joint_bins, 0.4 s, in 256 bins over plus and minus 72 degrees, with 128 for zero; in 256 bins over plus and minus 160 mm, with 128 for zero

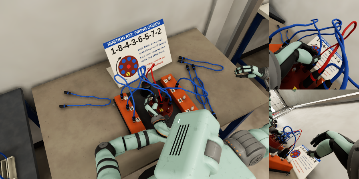R joints -10 78 12 60 -36 113 41, 357 -549 236, 51 71 -48, 24 42 87, 22, tips 12 22 104, 20 57 105, 5 57 105. L joints 63 10 -84 97 -4 -112 -138, 475 -128 165, 70 -71 8, -71 -70 -2, 0, tips 22 -36 103, 20 -52 106, 5 -46 105. Torso joints 248. Base. Camera 4 189 1052, 52 -23 -83, -44 -90 -3

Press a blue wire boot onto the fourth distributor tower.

127 128 129 129 129 127 128 70 128 128 128 128 128 128 128 128 128 128 129 129 130 129 127 127 79 125 150 133 130 113 130 129 113 131 128 128 128 128
